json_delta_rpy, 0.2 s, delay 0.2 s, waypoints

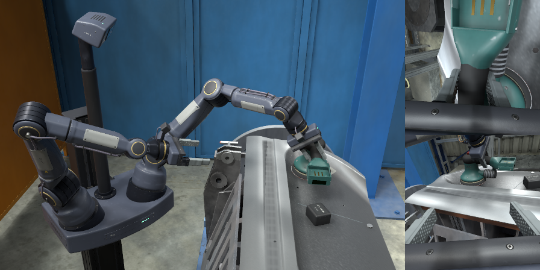R 369 191 1273, 33 91 -24, 93 -35 -6, 110. L 577 556 1210, 42 38 -82, -63 -53 -57, 38. Camera 1346 -565 1963, -70 55 -45, 62 78 -1

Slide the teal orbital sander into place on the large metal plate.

{"right": {"position": {"x": 0.2, "y": -0.2, "z": 0.1}, "rotation": {"roll": 0.1, "pitch": -0.1, "yaw": 0.0}}, "left": {"position": {"x": -18.2, "y": -10.9, "z": 7.1}, "rotation": {"roll": -2.2, "pitch": -0.2, "yaw": -17.8}, "grip": 0.20}}
